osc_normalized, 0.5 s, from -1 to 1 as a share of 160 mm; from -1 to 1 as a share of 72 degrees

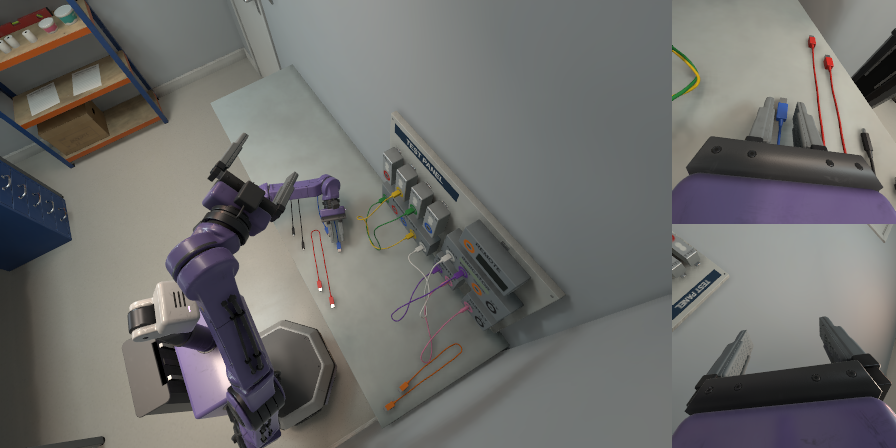R 406 61 784, 71 69 -16, -43 60 68, 94. L 530 207 39, -31 -81 -50, -93 36 0, 29. Base. Camera 388 -331 1235, 12 44 -89, 87 -48 -12

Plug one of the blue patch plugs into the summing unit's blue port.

[0.000, 0.000, 0.000, 0.000, 0.000, 0.000, -1.00, -0.009, -0.021, -0.084, 0.000, 0.000, 0.000, 0.39, 0.000, 0.000, 0.000]
